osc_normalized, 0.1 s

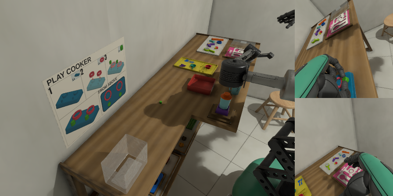R 430 -342 306, 60 48 -64, 69 -72 10, 96, tips 15 -12 123, 21 106 124, 4 106 125, -13 107 122, -28 104 102. L 482 -109 32, -1 -1 -100, -65 76 0, 3, tips 18 -34 106, 20 -57 108, 7 -45 62, -10 -42 56, -22 -42 51. Base. Camera 48 1012 650, 61 -53 -60, -66 -75 0

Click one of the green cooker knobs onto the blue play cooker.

[0.000, 0.000, 0.000, 0.000, 0.000, 0.000, -1.00, 0.000, 0.000, 0.000, 0.000, 0.000, 0.000, 0.000, 0.000, 0.000, 0.000, 0.000, 0.000, 0.000, 0.000, 0.000, 0.010, 0.001, -0.008, 0.000, 0.000, 0.000, 1.00, 0.000, 0.000, 0.000, 0.000, 0.000, 0.000, 0.000, 0.000, 0.000, 0.000, 0.000, 0.000, 0.000, 0.000, 0.000, 0.000, 0.000, 0.000]
